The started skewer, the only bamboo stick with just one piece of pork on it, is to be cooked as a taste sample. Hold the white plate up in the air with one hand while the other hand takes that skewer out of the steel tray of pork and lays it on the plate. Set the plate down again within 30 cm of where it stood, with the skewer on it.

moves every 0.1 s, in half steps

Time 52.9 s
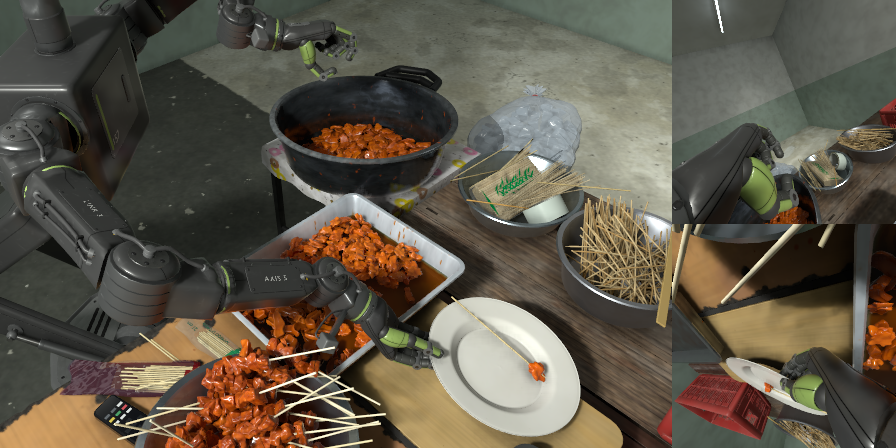C542 R540704398598504479497600502001t516564618i521579626m504581626r487581623l472587610e435642383 L502641522560579493425554463013t517473606i518433608m506457574r490460566l478460559e445605591

R508512509508508531500m500492499r500497500e537476534
R508512509508508531500e535484536
R508514509508508531500e536494540
R508514509509508529500e536504542
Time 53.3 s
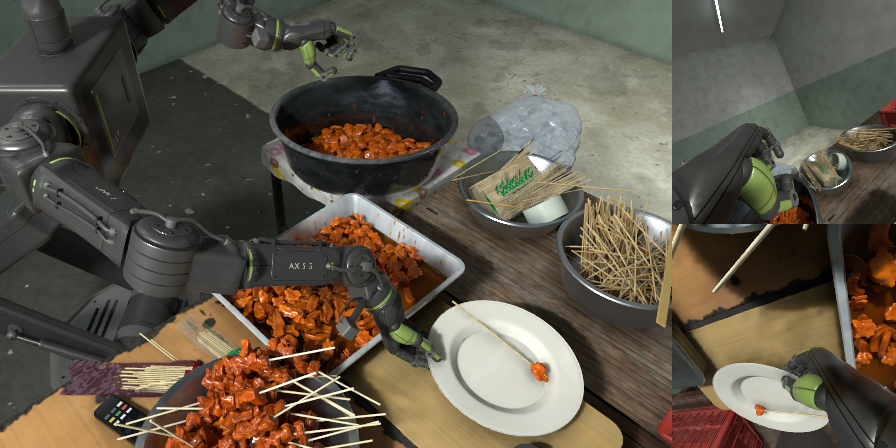C542 R542708400593528474473596508000t517567616i521578626m504580626r487581623l472587610e442638390 L502640522560579493425554463013t517473606i518433608m506457574r490460566l478460559e445604591

R506512509509508525500e532510541
R503510507506506521500e525514538 Le498504500
R503506506505504515500t504518487r500496499l501503499
R501502504504504509500
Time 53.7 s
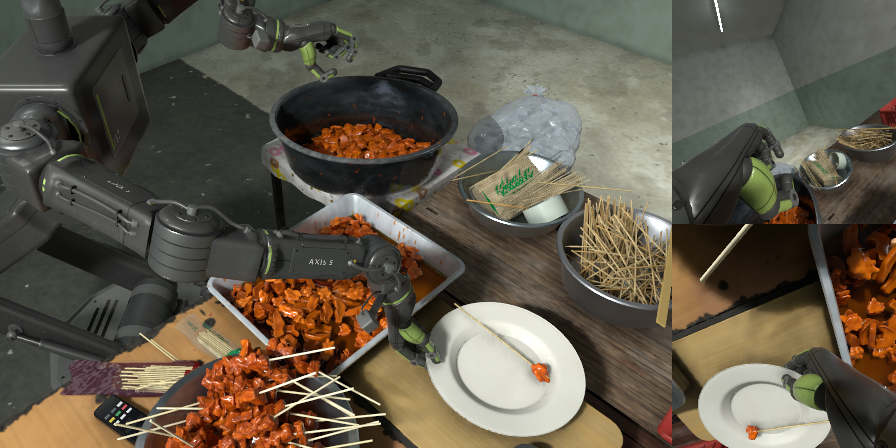C542 R543713401585545472458590514000t517569615i521577626m504579626r487581623l473589609e447640397 L502641522560580493424554463013t517473606i518433608m506457574r490460566l478460559e445605591

hold
R498500500500500502500r500497500l499499500
R498498500500500502500
hold
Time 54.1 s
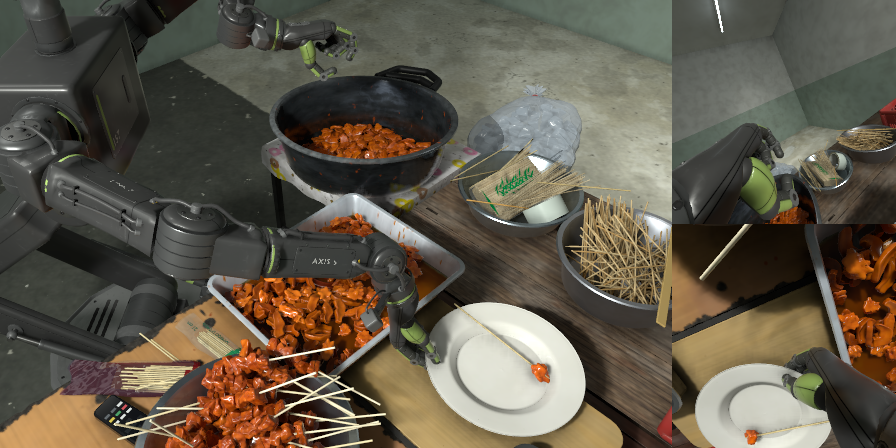C542 R543713401583547472455588516000t517569615i521577626m504579626r487581622l472589609e448640399 L502640522560579493425554463013t517473606i518433608m506457574r490460566l478460559e445604591

Rl500498501
hold
R498494500498500500500
Rt504492504i500513500m500511500r500513500l501508497
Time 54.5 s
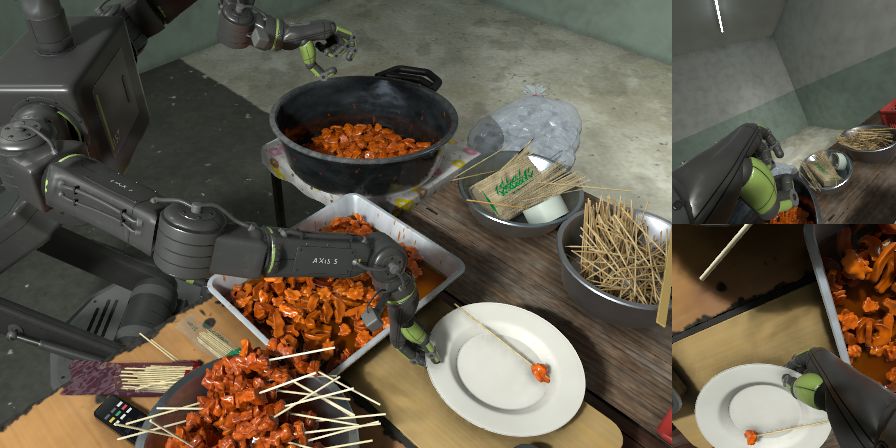C542 R543713401583548472455588515000t517569615i521577626m504579626r487581623l472589609e448640399 L502641522560579493425554463013t517473606i518433608m506457574r490460566l478460559e445605591

Rt507490504i499513500r501513500l503507497
Rt510492502i499513500m501512501r502513499l504506497
R498498500t501490503i498513498m501508499r500508499l503505497
Rt495491503i499513497m500502499r499503500l501506497
